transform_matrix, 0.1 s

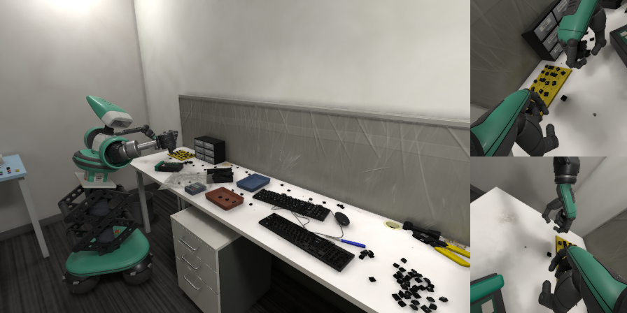R 557 35 78, 1 1 -100, 25 97 1, 10, tips 18 29 107, 18 64 108, 6 43 75, -10 40 66, -22 39 60. L 551 206 75, 0 -1 -100, -92 39 0, 10, tips 17 -29 106, 18 -64 107, 6 -43 75, -10 -40 66, -21 -39 59. Base. Camera -280 -1727 702, 62 71 -33, 75 -66 -1
right matrix: -0.968 0.251 0.011 0.557 0.251 0.968 0.007 0.035 -0.009 0.009 -1.000 0.078; gripper: 0.010; thumb: 0.018 0.029 0.107; index: 0.018 0.064 0.108; middle: 0.006 0.043 0.075; ring: -0.010 0.040 0.066; little: -0.022 0.039 0.060
left matrix: -0.387 -0.922 -0.005 0.551 -0.922 0.387 -0.010 0.206 0.011 0.000 -1.000 0.075; gripper: 0.010; thumb: 0.017 -0.029 0.106; index: 0.018 -0.064 0.107; middle: 0.006 -0.043 0.075; ring: -0.010 -0.040 0.066; little: -0.021 -0.039 0.059
base: 0.000 0.000 0.000

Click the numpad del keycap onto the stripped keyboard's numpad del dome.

right matrix: -0.968 0.251 0.012 0.556 0.251 0.968 0.008 0.034 -0.009 0.010 -1.000 0.079; middle: 0.006 0.044 0.075; ring: -0.009 0.040 0.066; little: -0.021 0.039 0.060
left matrix: -0.387 -0.922 -0.004 0.551 -0.922 0.387 -0.009 0.205 0.010 0.000 -1.000 0.076; little: -0.021 -0.039 0.060
base: 0.021 0.036 -0.032
